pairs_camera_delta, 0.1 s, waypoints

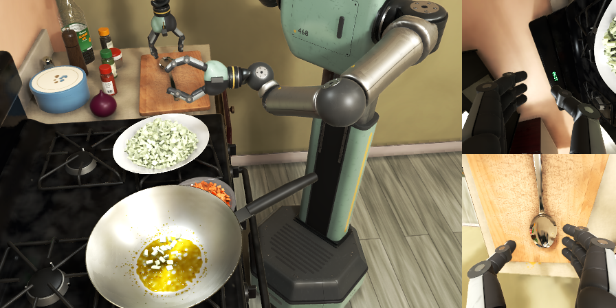R -242 -398 1593, 3 72 70, -97 18 -15, 78, tips 0 -49 145, 23 47 146, 0 47 147, -23 47 147. L -155 -197 1101, -100 5 -8, 2 96 29, 40, tips 0 29 145, 23 -28 147, 0 -28 147, -23 -28 147. Camera 840, -1 -75 -66

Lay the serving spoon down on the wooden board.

R: position x=+5 y=-11 z=-12 rotation rx=+1.8 ry=-2.6 rz=+2.9 grip=-1 thumb thumb_x=+0 thumb_y=+0 thumb_z=+0 index index_x=+0 index_y=-1 index_z=+0 middle middle_x=+0 middle_y=-1 middle_z=+0 ring ring_x=+0 ring_y=+0 ring_z=+0 | L: position x=+0 y=+0 z=+0 rotation rx=-0.3 ry=+0.0 rz=+0.1 grip=+1 thumb thumb_x=+0 thumb_y=+0 thumb_z=+0 index index_x=+0 index_y=+0 index_z=+0 middle middle_x=+0 middle_y=+0 middle_z=+0 ring ring_x=+0 ring_y=+0 ring_z=+0
